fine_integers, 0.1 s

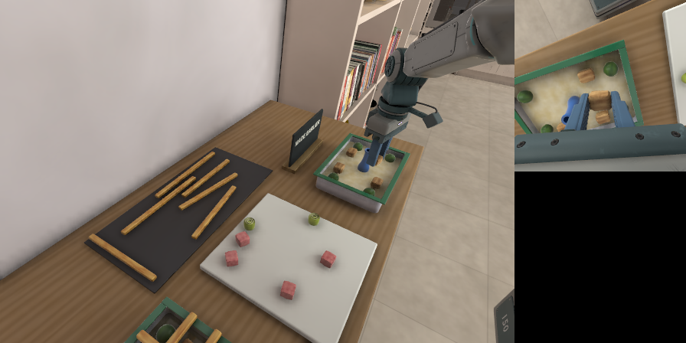R 482 -287 125, 0 0 -100, 32 95 0, 30. Base. Camera 458 387 537, 37 -70 -62, -87 -49 4
48220,-28681,12532,-5045,-30989,7,3012,0,0,0

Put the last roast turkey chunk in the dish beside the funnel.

46741,-34197,12705,-3402,-31213,1,2835,0,0,-1
